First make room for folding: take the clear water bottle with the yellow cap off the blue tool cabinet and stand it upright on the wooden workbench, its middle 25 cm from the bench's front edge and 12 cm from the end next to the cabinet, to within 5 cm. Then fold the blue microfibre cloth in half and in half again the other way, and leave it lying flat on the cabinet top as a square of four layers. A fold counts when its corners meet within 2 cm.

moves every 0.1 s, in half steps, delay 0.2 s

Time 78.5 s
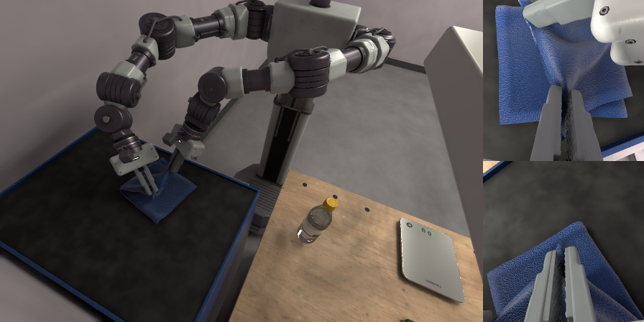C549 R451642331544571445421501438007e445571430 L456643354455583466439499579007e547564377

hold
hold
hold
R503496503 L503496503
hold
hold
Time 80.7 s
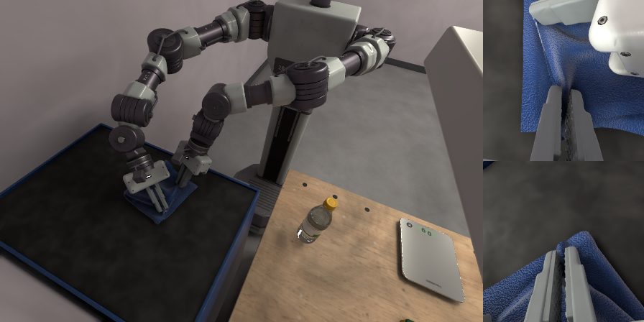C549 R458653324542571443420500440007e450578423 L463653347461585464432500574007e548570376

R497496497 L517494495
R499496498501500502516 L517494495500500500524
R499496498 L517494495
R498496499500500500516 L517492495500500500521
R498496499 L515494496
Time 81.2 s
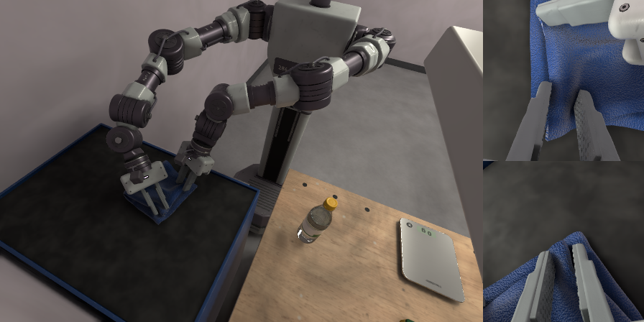C549 R457652323542571444420500440024e452578421 L465652346461585464433500574031e551569373

R499496498 L514494496
R502494499 L512494499
R502488501 L508488500
R502470506 L505470503
R500448508 L505452505
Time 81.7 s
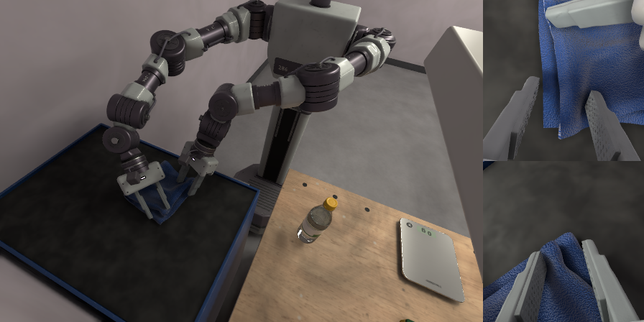C549 R455651322543571444420501440040e453578420 L468651345461585464432500574052e554568370

R498434507 L508442506
R496430507500500500510 L511440510500500500504
R491426506500500500500 L516436514e508452500
R485422506501500502517 L524434518500500500508e514452496
R481418505 L527430522
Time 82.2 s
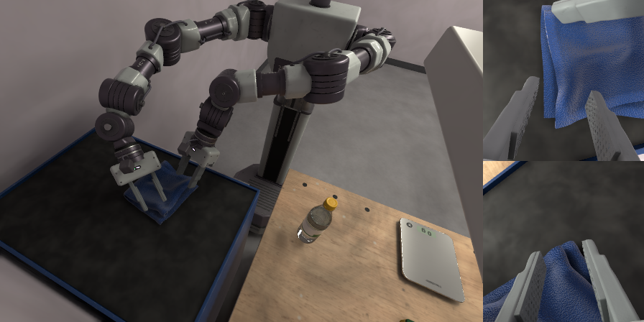C549 R454638323543571443420500440046e450568423 L469639346461585464433500574054e556558369

R483422505500500500500 L527434524
R491450505 L519458516
L510484508
hold
R502500501
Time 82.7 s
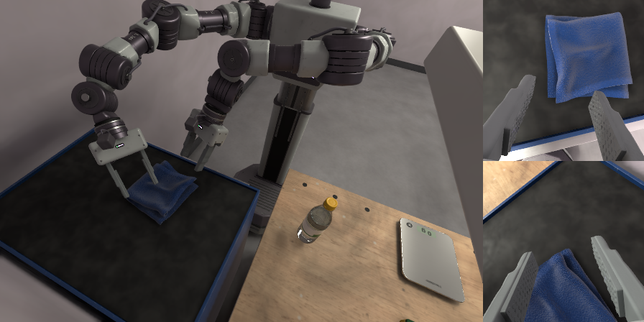C549 R449621323542571443420500440060e450560423 L474625350461585464433500574060e560549368

hold
hold
R507496504
R508496506 L503496505
L503498505
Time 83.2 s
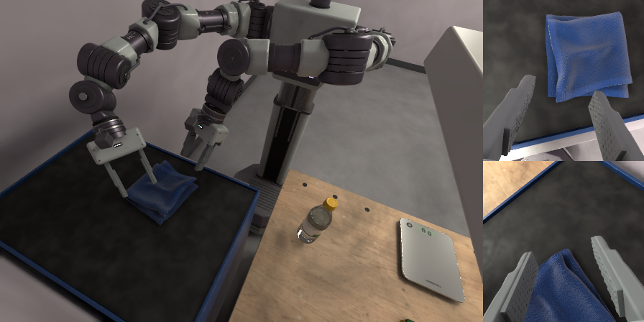C549 R449622323542571444420500440060e450560423 L474625350461585464433500574060e560549368

hold
hold
hold
R527516522502494501491 L528510497496510507503
R546536541503486503482 L550520495490522515507
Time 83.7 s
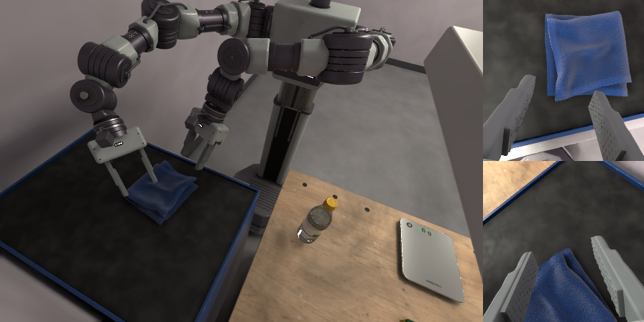C549 R449621323542571443420500440060e450560423 L474625351461585464433500574060e560549368

R557546551505482505500 L567526494488528518500
R559544548505482505480 L565526497488528518504
R557546549505484505500 L564526497488528518500
R553548550505484505491 L558524501490526517500
R545548546503484503500 L539514500493516512500
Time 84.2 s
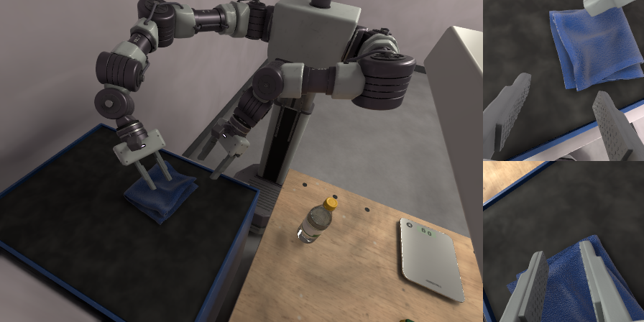C549 R462632334546575452428500430032e444562431 L488631349442575467450500587070e583556353

R539548537503486503500 L517504502497506505500
R526552528
R513550519
R506546513
R502534508
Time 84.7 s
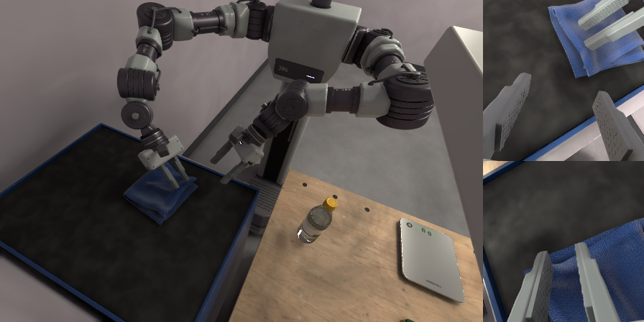C549 R470645342549577458435500424026e442567433 L492633349436571469457500590070e592559349

R498520507
R492510510
R489504511
R487504512
R490506511
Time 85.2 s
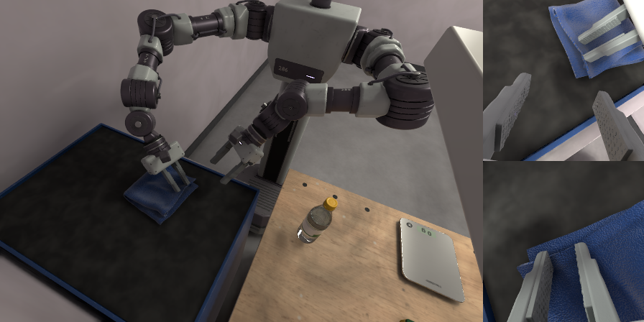C549 R468651344549577458435500424026e442570434 L492633349436571469457500590070e592559349

R494506508
R497504505
hold
hold
hold
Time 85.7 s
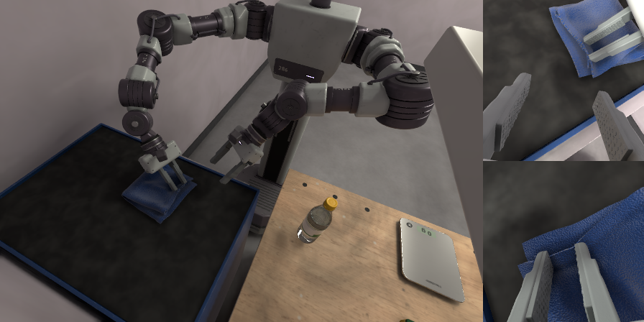C549 R466652346549577458435500424026e441571435 L492633349436571469457500590070e592559349

hold
hold
L500500500
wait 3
R502480499
R500464494500500500490
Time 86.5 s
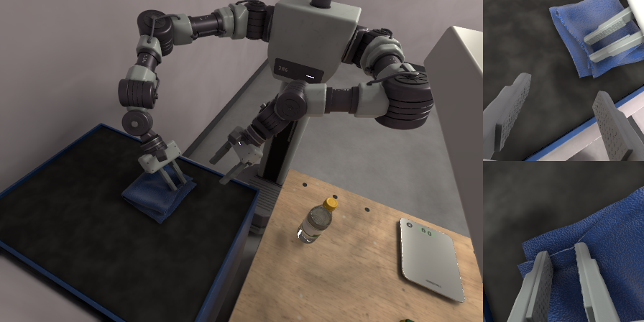C549 R466652346549577458435500424026e441571435 L492633349436571469457500590070e592560349

R491466475500502500500
R480480458500506500484
R472490443501508502500
R472496441501508502497
R479506454500506500500
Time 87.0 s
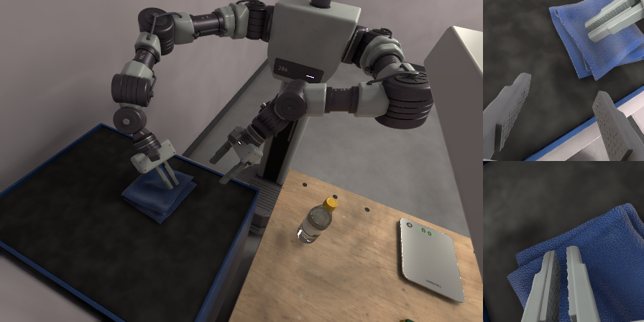C549 R461647338548577457432500426008e445569429 L492633349436571469457500590070e592560349

R485514469500506500500
R493524483
R497526490
R495520491
R493506483
